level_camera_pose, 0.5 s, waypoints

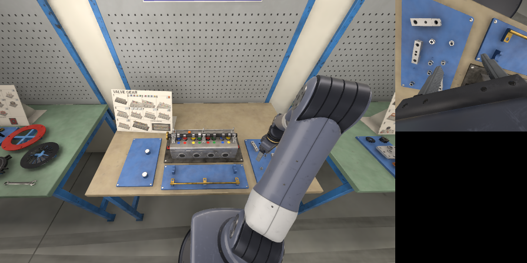R 352 645 412, -5 100 -8, -80 -9 -59, 81. Base. Head 0 48. Camera 778, 0 74 67, 100 0 0
R588661353495600492420491441081 B500500500 E500500

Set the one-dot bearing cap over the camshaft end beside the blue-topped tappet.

R615679341499600500406499467089
